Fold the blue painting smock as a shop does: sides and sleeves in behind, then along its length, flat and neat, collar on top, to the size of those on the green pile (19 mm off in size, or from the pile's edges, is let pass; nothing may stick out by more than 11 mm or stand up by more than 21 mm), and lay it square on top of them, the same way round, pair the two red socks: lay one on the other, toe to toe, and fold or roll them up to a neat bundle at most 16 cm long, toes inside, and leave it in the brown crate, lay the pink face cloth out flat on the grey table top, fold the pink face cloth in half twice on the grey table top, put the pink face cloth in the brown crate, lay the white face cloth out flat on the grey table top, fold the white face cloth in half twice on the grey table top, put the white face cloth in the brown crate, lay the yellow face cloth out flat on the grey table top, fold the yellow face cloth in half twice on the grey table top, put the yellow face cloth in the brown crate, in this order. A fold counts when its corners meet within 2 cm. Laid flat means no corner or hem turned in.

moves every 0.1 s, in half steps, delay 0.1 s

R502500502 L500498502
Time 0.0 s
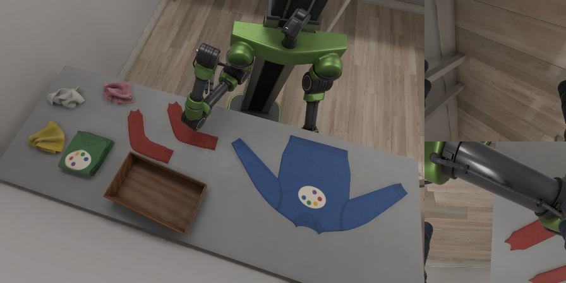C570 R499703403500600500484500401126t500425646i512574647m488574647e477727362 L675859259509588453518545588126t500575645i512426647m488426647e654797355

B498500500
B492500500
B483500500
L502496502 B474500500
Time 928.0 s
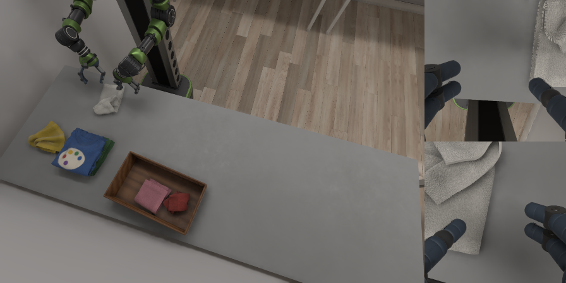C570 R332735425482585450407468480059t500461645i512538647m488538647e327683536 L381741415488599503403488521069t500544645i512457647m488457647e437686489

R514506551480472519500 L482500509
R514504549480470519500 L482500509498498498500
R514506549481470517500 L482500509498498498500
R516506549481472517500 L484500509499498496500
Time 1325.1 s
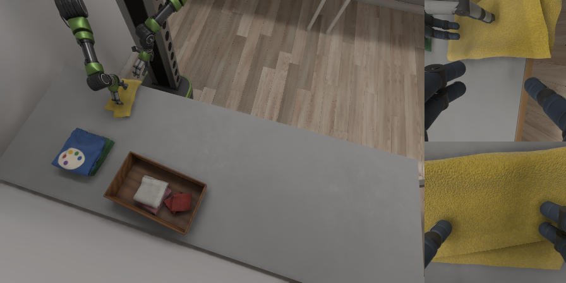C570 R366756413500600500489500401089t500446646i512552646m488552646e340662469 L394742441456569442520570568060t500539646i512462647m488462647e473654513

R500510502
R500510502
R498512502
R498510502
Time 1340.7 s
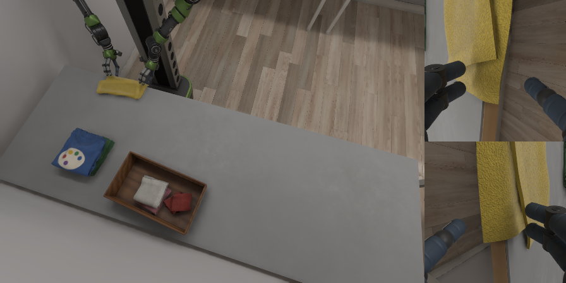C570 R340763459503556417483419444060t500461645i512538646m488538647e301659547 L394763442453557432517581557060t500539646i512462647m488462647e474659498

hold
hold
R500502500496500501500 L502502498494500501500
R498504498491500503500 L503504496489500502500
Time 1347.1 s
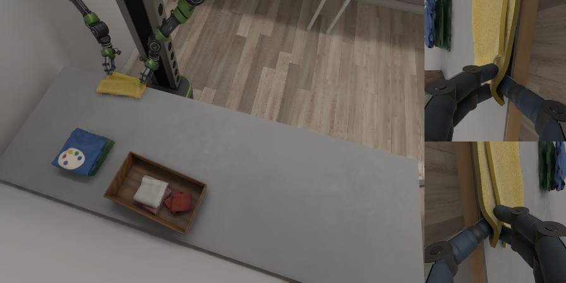C570 R339757456501546411486412455000t500493647i512506648m488506648e293658544 L394757439451546426514588546000t500509646i512495648m488493647e479657494

R501480496509500497500 L500480498509500497500
R500482498507500497500 L501480496508500499500
R499480496507500497500 L499480496508500499500
R496480497509500497500 L499480496509500497500
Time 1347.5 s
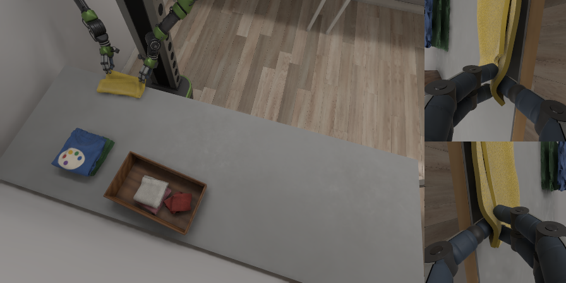C570 R339754456502550413485415450000t500493647i512506648m488506648e297656550 L394753439452551428515585550000t500509646i512495648m488493647e478656501

R499478496509500497500 L499480496507500497500
R499474494509500497500 L499476496507500497500
R499470494 L499470496507500497500
R497466491506500499500 L497464493506500499500
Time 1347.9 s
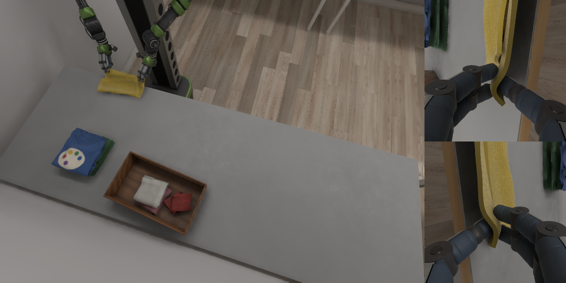C570 R339749455502554416483418446000t500493647i512506648m488505648e303655555 L394749438453554431516583554000t500509646i512495648m488493647e476655507

R497464491506500499500 L497462493506500499500
R497462491507500497500 L497462491506500499500
R497462491507500497500 L497464491507500497500
R497464491 L497464491507500497500
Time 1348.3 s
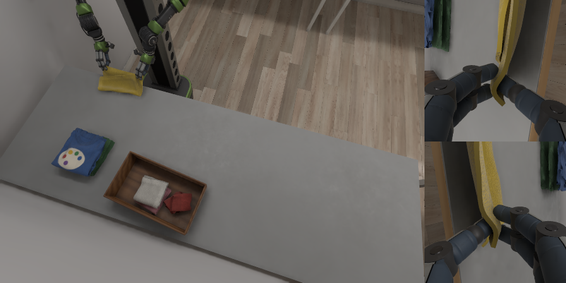C570 R339743454503558418483420443000t500493647i512506648m488505648e307654559 L394743437453558433517580557000t500509646i512495648m488493646e474654512

R497464491506500499500 L497464493506500499500
R497464491506500499500 L499464494506500499500
R497462491506500499500 L499464492506500499500
R497460491504500499500 L497460491
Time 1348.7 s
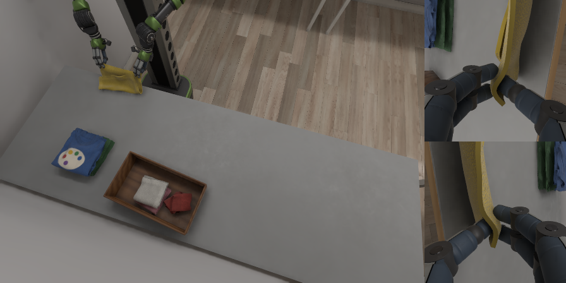C570 R338736452504561421482422440000t500493647i512506648m488505648e311653561 L393736436454561436518577561000t500509646i512495648m488493646e472653516

R497458491 L497458491502500498500
R497456491502500498500 L497456491502500498500
R497456491 L497456491502500498500
R497456491502500498500 L497456491
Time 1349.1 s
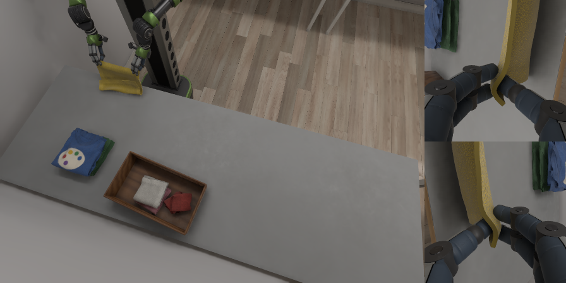C570 R338729451504562422481424438000t500493647i512506648m488505648e314653563 L393729435454563437518576562000t500509646i512495648m488493646e471653518

R497456491 L497456491502500500500
R497456491502500500500 L498456489502500500500
R495456491502500500500 L498454489502500498500
R495454491 L497454491502500498500
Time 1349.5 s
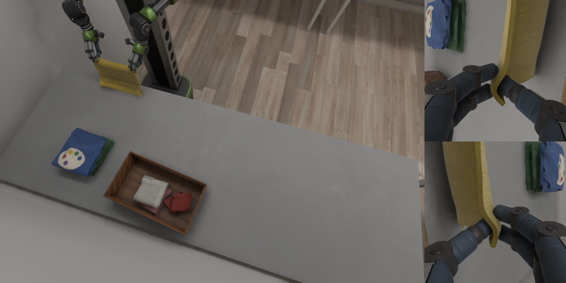C570 R337720450504564423481425437000t500493647i512506648m488505648e317652564 L393720433455564438519575563000t500509646i512495648m488493646e469653520

R498454489502500498500 L497456491
R497458491500500500500 L497458491
R497460491 L497460491498500502500
R497460491496500501500 L497460491496500501500
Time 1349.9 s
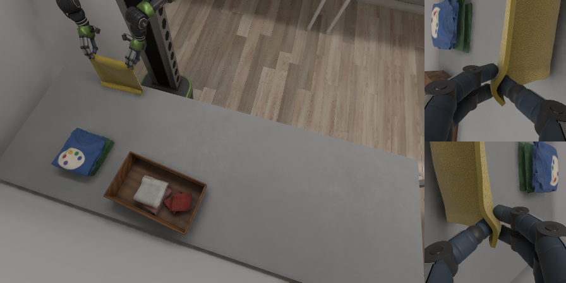C570 R337713448505564423481425437000t500493647i512506648m488505648e318653564 L392713432455564438519574564000t500509646i512495648m488493646e468653521

R497460491496500501500 L497460491496500501500
R497460491496500501500 L497460491496500501500
R497460491496500501500 L497460491496500501500
R497460491496500501500 L497462491496500501500
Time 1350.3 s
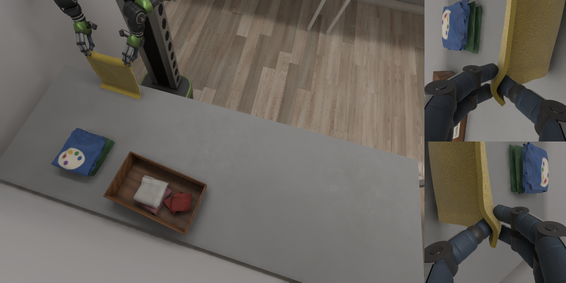C570 R336706447504562422482424438000t500493647i512506648m488505648e319652564 L392706430454562437518576562000t500509646i512495648m488493646e468652521

R497460491496500501500 L497460491496500501500
R497460491496500501500 L497460491496500501500
R497464493496500501500 L497462491496500501500
R499474496 L499474494
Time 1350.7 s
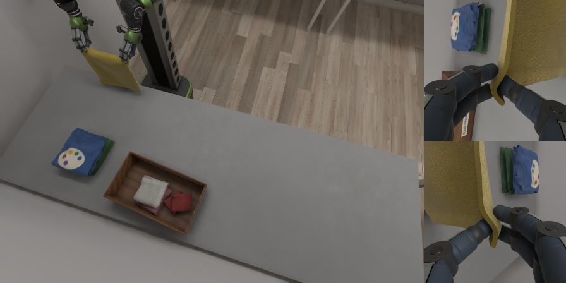C570 R336699445504560420482422440000t500493647i512506648m488505648e319652565 L391699429454560435518578560000t500509646i512495648m488493646e468652521

R498488498
hold
hold
hold
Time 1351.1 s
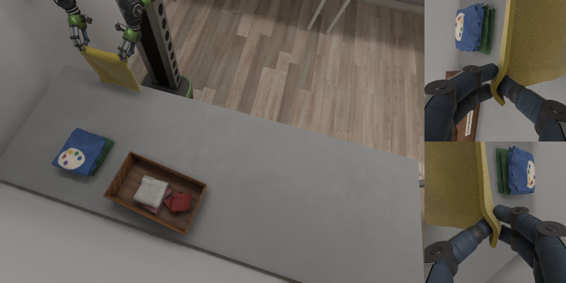C570 R336696445504559420482421441000t500493647i512506648m488505648e319652565 L391696428454560435518579559000t500509646i512495648m488493646e468653522

hold
hold
hold
R498502498
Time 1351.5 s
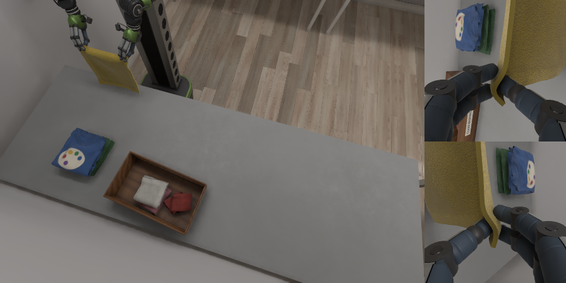C570 R336696445504559420482421441000t500493647i512506648m488505648e319652565 L391696428454560435518579559000t500509646i512495648m488493646e468653522

hold
R500500498
hold
hold
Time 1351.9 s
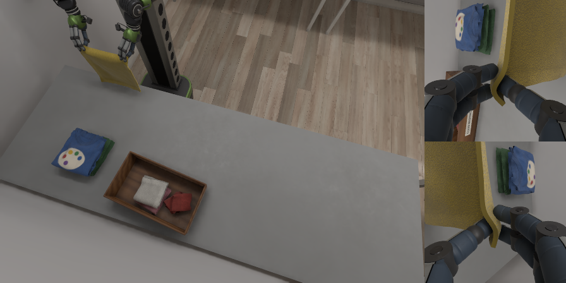C570 R336697445504559420482421441000t500493647i512506648m488505648e319653564 L391696428454560435518579559000t500509646i512495648m488493646e468653522

hold
hold
hold
hold
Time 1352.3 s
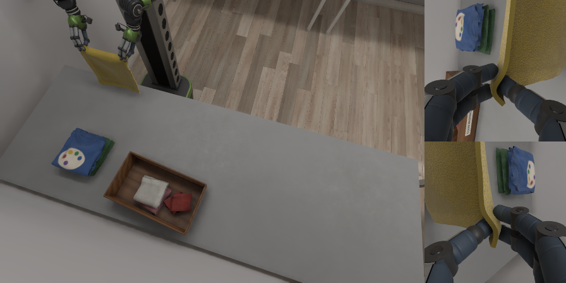C570 R336696445504559420482421441000t500493647i512506648m488505648e319653564 L391696428454560435518579559000t500509646i512495648m488493646e468653522

hold
hold
R502504513498500502500 L502502511498500502500
R506506523496500501500 L506506523496500501500
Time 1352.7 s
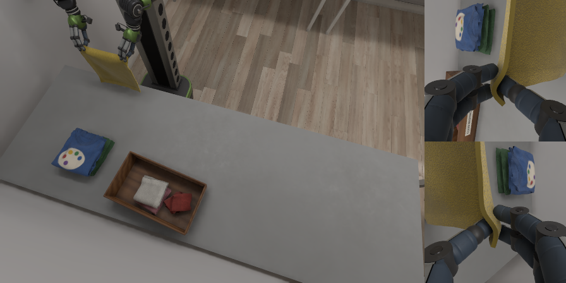C570 R336696445504559420482421441000t500493647i512506648m488505648e319653564 L391696428454560434517579559000t500509646i512495648m488493646e468653522

R509508532496500501500 L511508532494500501500
R510508534494500501500 L512508535494500501500
R510508534494500501500 L512508535496500501500
R510508534494500501500 L510508534496500501500
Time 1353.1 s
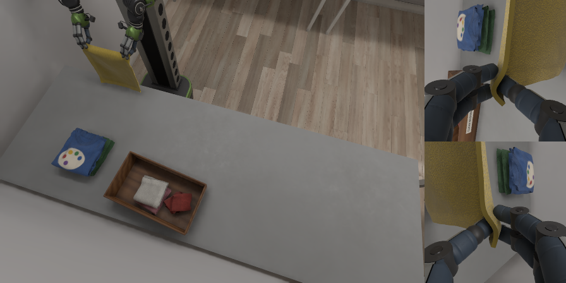C570 R338698451503556417483419444000t500493647i512506648m488505648e309647570 L393698435453557432517581556000t500509646i512495648m488493646e479646521

R511508532496500501500 L509508532496500501500
R509510532496500501500 L509510530493500503500
R507510528 L509510528496500501500
R508510524498500502500 L508510526
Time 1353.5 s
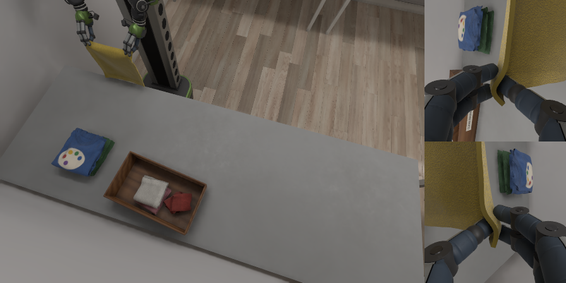C570 R339700457503554416484417446000t500493647i512506648m488505648e292642568 L395699440453554430516583554000t500509646i512495648m488493646e492641511

R508510522 L508510524
R506510521 L506510521
R506510521 L506510521
R506510523 L506510521
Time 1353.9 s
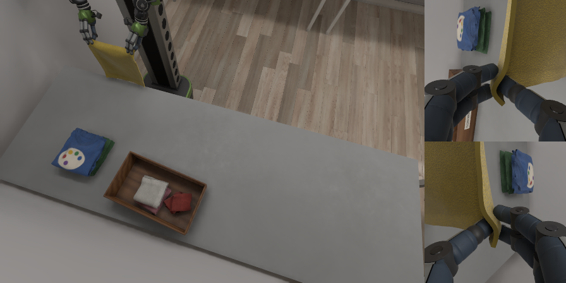C570 R340701460502554416484417447000t500493647i512506648m488505648e281640561 L396701444453554430516583554000t500509646i512495648m488493646e499640501

R506510523 L506510521
R506510521 L506510521
R506510521 L506510521
R507512519 L506512521
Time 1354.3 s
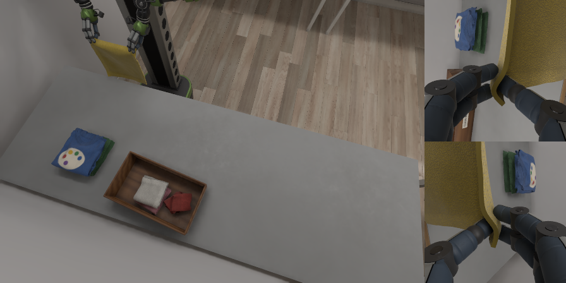C570 R342703465502554416484417447000t500493647i512506648m488505648e267639547 L397703448453554430516583554000t500509646i512495648m488493646e504638482

R506520513502500498500 L506520515502500500500
R503528507504500499500 L503528509504500499500
R501534504507500497500 L501534504507500497500
R501536506509500497500 L501536504507500497500
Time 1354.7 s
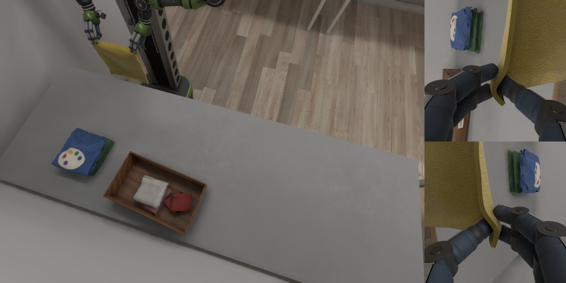C570 R342707466503555417484418445000t500493647i512506648m488505648e261639536 L398707450453555431516582555000t500509646i512495648m488493646e503638466

R501536506509500497500 L501536504509500497500
R501536504 L499536504508500499500
R500536500506500499500 L500536500508500499500
R500536498509500497500 L500538498507500497500
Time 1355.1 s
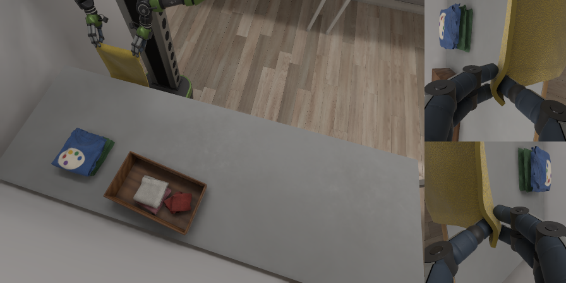C570 R343714467503558419483420442000t500493647i512506648m488505648e268641545 L398713451454559434517579559000t500509646i512495648m488493646e503640480

R500536498509500497500 L500536498507500497500
R500536502509500497500 L500536502507500497500
R502536502507500497500 L502536502509500497500
R500534502507500497500 L502534502
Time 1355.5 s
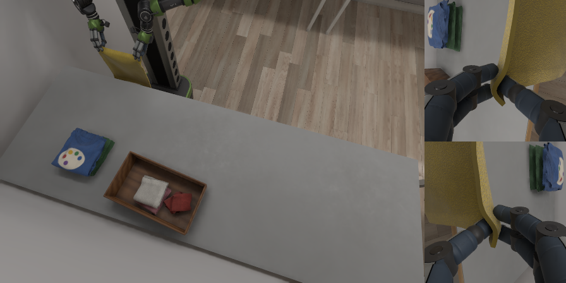C570 R342720467504563422481424438000t500493647i512506648m488505648e275643552 L398720451455562436518576562000t500509646i512495648m488493646e500642489

R500524500 L500524502504500499500
R500512500
hold
L500500498
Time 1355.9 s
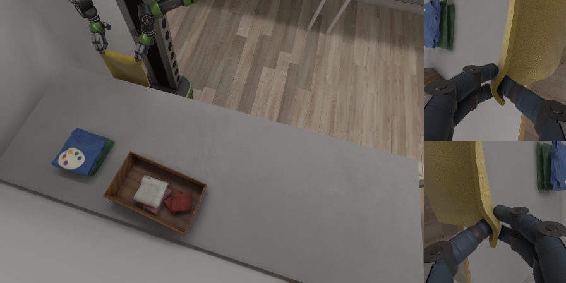C570 R343724467505564423481425436000t500493647i512506648m488505648e280644556 L398724451455564438519575564000t500509646i512495648m488493646e497644494

hold
hold
hold
hold
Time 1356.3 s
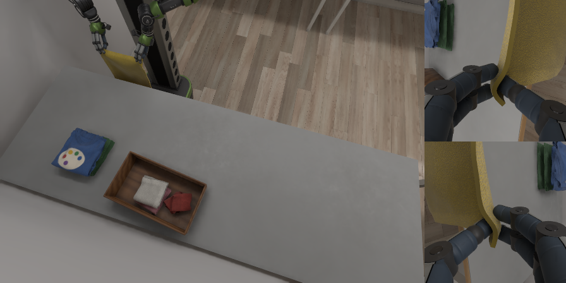C570 R343724467505564424481425436000t500493647i512506648m488505648e280644556 L398724451455564438519575564000t500509646i512495648m488493646e497644494

hold
hold
hold
R498502500 L500502498502500500500
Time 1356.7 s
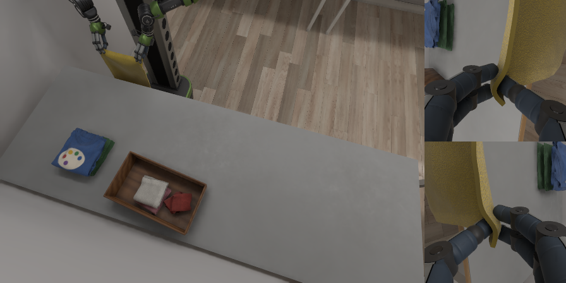C570 R343724467505564424481425436000t500493647i512506648m488505648e280644556 L398724451455564438519575564000t500509646i512495648m488493646e497644494

R497514493504500499500 L499514494504500499500
R496526489506500499500 L496528487506500499500
R496536485507500497500 L494536485507500497500
R497538483507500497500 L495538483509500497500
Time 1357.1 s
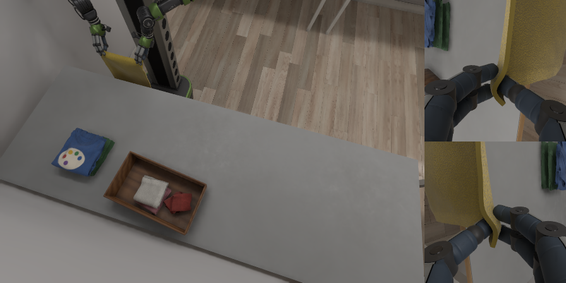C570 R342727466505566425480427434000t500493647i512506648m488505648e286645560 L397727449455566440519573566000t500509646i512495648m488493646e493645502

R495540481509500497500 L495538483509500497500
R494538479509500497500 L495540481509500497500
R493540481509500497500 L495540481509500497500
R494538479509500497500 L494538479509500497500
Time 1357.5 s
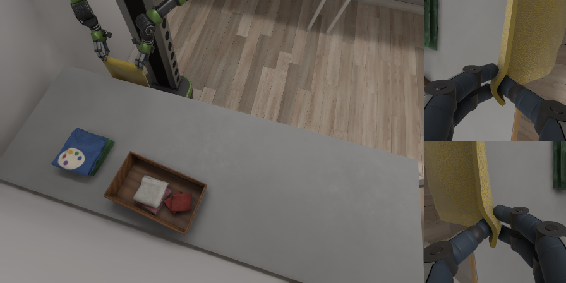C570 R341736462506570428479431431000t500493647i512506648m488505648e305650564 L396735446457570443520569570000t500509646i512495648m488493646e479650514

R492532476511500498500 L492532474509500497500
R491526470511500498500 L489526468509500497500
R490520464509500497500 L490520464509500497500
R488520463509500497500 L490520464509500497500
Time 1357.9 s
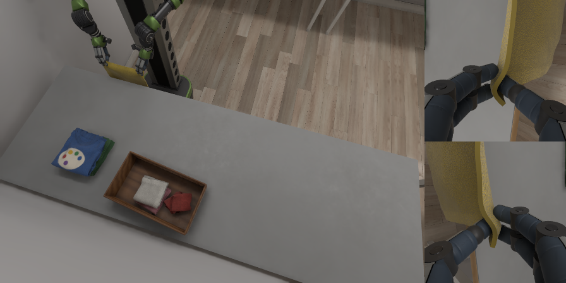C570 R340741458507573432478435427000t500493647i512506648m488505648e314654561 L395740442457573447521565573000t500509646i512495648m488493646e470654517

R488520461509500497500 L488520461509500497500
R488520461509500497500 L488520461509500497500
R488520461509500497500 L488518461509500497500
R488518463511500498500 L490518464509500495500
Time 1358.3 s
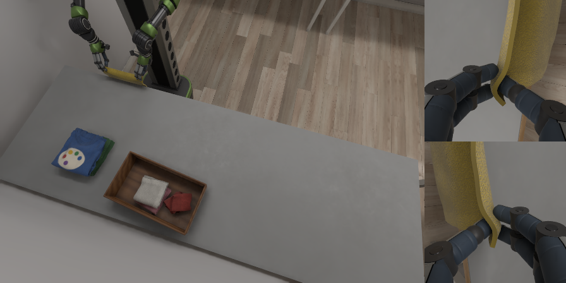C570 R338744452508576436477439424000t500493647i512506648m488505648e323659555 L393744435458576451522561576000t500509646i512495648m488493646e460659515

R488518463511500498500 L490520464509500495500
R488518461509500497500 L488518461509500497500
R489516459509500497500 L489516459509500497500
R487510457509500497500 L487510457509500497500
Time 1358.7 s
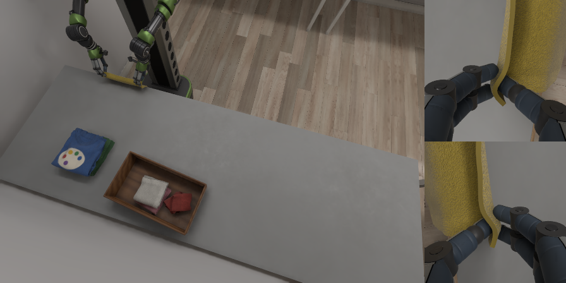C570 R336748445510580440476444421000t500493647i512506648m488505648e327663546 L391748429460580455523557579000t500509646i512495648m488493646e453663510

R487506457509500497500 L487506457509500497500
R485506457509500497500 L487506457511500498500
R485506455509500497500 L487506455511500496500
R485506455510500500500 L485506455509500495500
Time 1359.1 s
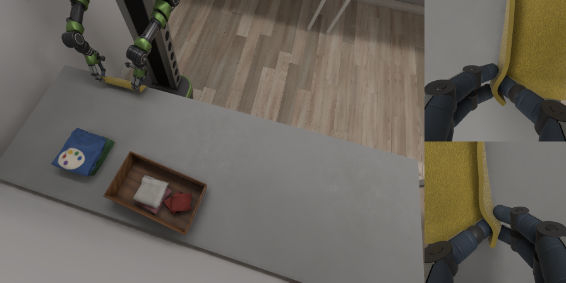C570 R334749437511583445476448418000t500493647i512506648m488505648e328667537 L389749421461583460524552582000t500509646i512495648m488493646e446667502

R487506455510500500500 L485506455509500497500
R487504455509500497500 L487506455509500497500
R487504455509500497500 L487504455509500497500
R485504457509500497500 L487504455509500497500
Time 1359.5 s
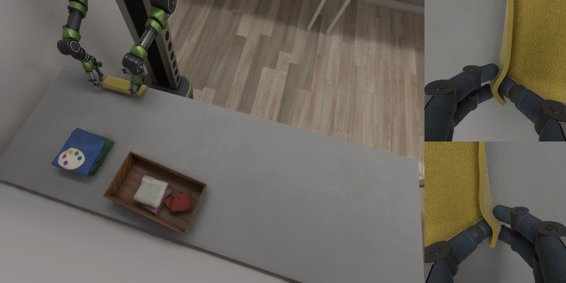C570 R331751429512585450475453415000t500493647i512506648m488505648e328670526 L387750413462586464525546585000t500509646i512495648m488493646e440670493

R487506457509500497500 L487504457509500497500
R485506457509500497500 L487504455509500497500
R487504457509500497500 L487504457509500497500
R487500455509500497500 L487502457507500497500
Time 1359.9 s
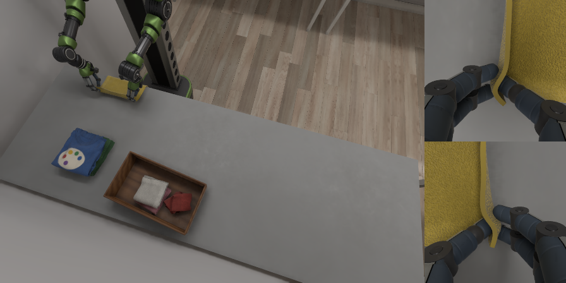C570 R328752420514588455474459412000t500493647i512506648m488505648e327671512 L384752403464588470526541588000t500509646i512495648m488494646e434671480

R487500457509500497500 L487502457507500497500
R487500457506500499500 L487500457507500497500
R487500457506500499500 L487500457507500497500
R487500457506500499500 L487500457507500497500
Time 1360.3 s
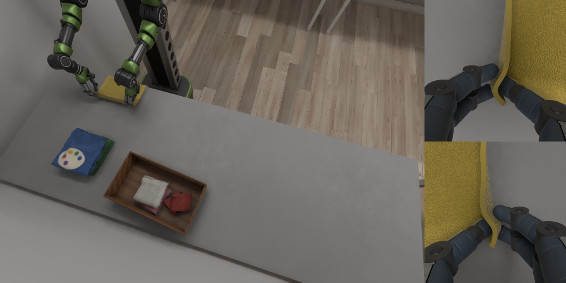C570 R326752412515590459474464411000t500493647i512506648m488505648e326671501 L382752396465590474527536589000t500509646i512495648m488494646e430671470

R485500457507500497500 L487500455507500497500
R485500457507500497500 L487500455507500497500
R487500457509500497500 L487500457507500497500
R487500457508500499500 L487500457509500497500
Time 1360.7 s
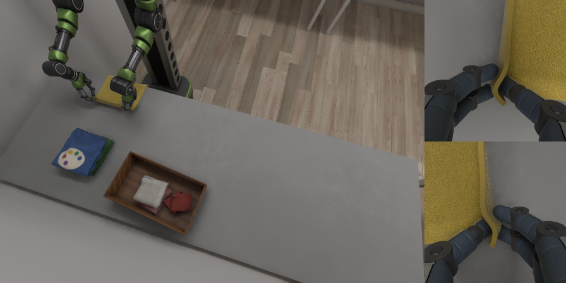C570 R324753405516591462473467409000t500493647i512506648m488505648e324670493 L380753388466591477527533591000t500509646i512495648m488494646e426670462

R487500457506500499500 L487500457
R487500457506500499500 L487500457506500499500
R488500461 L488500461504500499500
R490498466504500499500 L490498466504500499500
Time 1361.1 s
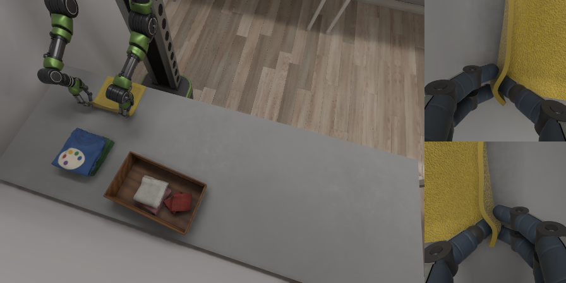C570 R322753397517593467473472408000t500493647i512506648m488505648e322667481 L377753381467593481527528592000t500509646i512495648m488494646e422667451

R491498470 L491498470
R491498470 L491498470502500498500
R491498470502500500500 L491498470
R489498470 L491498470502500498500
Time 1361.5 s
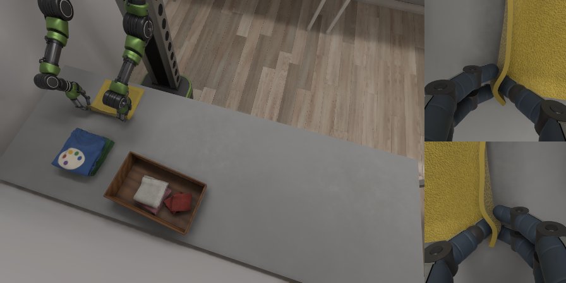C570 R320753391518593468473473407000t500493647i512506648m488505648e320663472 L375753374468593483528526592000t500509646i512495648m488494646e419663443

R489498470502500498500 L491500470
R491500470 L491498470502500500500
R491498470502500498500 L491498470502500500500
R493498472 L493498472
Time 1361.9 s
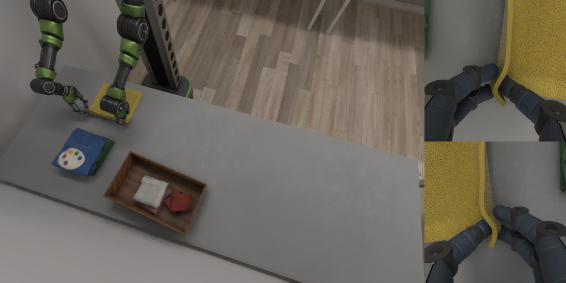C570 R318753385518593469473475407000t500493647i512506648m488505648e318659463 L374753369468594484528525593000t500509646i512495648m488494646e415659435

R495496483 L495498481
hold
R500496500
hold
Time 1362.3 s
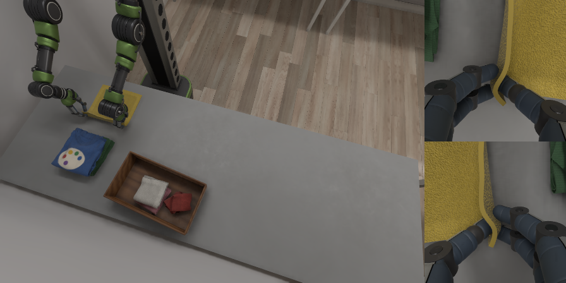C570 R317754382519594470473476407000t500493647i512506648m488505648e317655457 L373754365468594485528525593000t500509646i512495648m488494646e413655428

hold
hold
hold
R501498504 L502496502
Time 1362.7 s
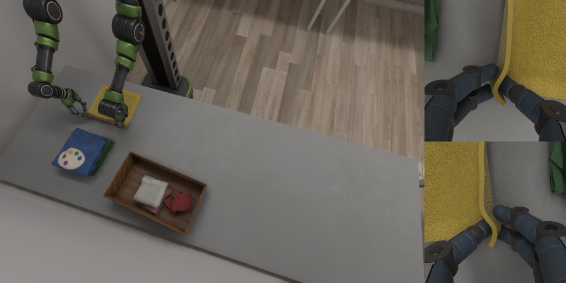C570 R317753382519594470473475407000t500493647i512506648m488505648e317655457 L373753365468594485528525593000t500509646i512495648m488494646e413655428

L501496504
R501496506
L501496504
hold
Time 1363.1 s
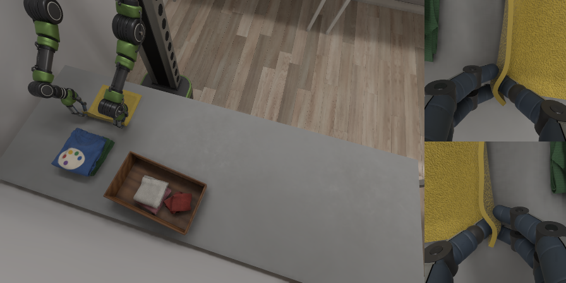C570 R317753382519594470473476407000t500493647i512506648m488505648e317655457 L373753366468594485528525593000t500509646i512495648m488494646e414655429

hold
hold
R503490507498500502500 L501490506498500500500
R504482511496500501500 L504482511496500501500
R505476517493500503500 L505476517494500501500
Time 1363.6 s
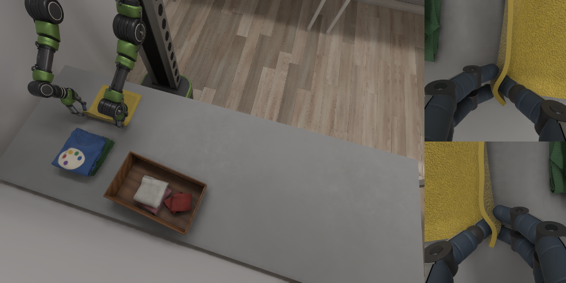C570 R317752382518593469473475407000t500493647i512506648m488505648e317656458 L373752366468594484528525593000t500509646i512495648m488494646e414656430

R505474519493500503500 L507474519493500503500
R505474519493500503500 L505474519493500503500
R505476517492500501500 L505474517493500503500
R507476519492500501500 L507476519491500503500
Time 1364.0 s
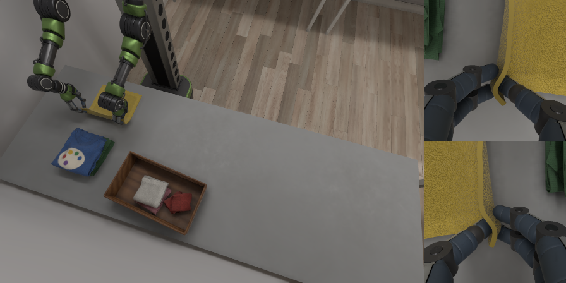C570 R318748385517592466473471408000t500493647i512506648m488505648e319661467 L374748369467592480527529592000t500509646i512495648m488494646e417661438

R506476523491500503500 L508476524491500503500
R507476528491500503500 L509478528489500502500
R509476530489500502500 L509476530489500502500
R509478530489500502500 L509478530489500502500
